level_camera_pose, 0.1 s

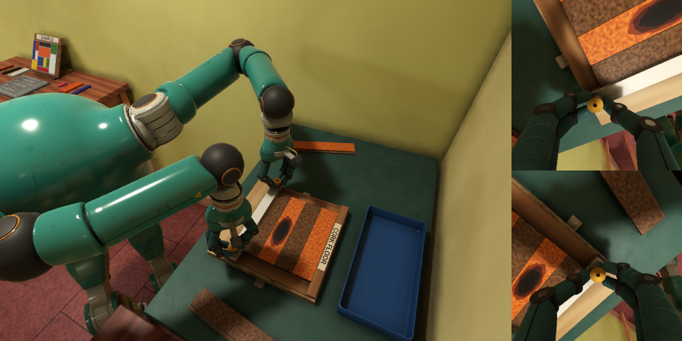R -73 543 351, -2 100 0, -95 -2 -30, 15, tips 0 -17 145, 12 16 146, -12 14 146. L 32 547 553, 0 100 0, -83 0 -56, 15, tips 0 16 145, 12 -16 147, -12 -15 146. Base. Camera 585, -3 68 74, 100 5 0
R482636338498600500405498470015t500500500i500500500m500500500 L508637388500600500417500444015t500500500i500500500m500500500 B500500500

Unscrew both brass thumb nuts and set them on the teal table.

R482636338498600500405498470000t500503498i500497499m500497499 L508636388500600500453500411000t500494498i500505498m500504499
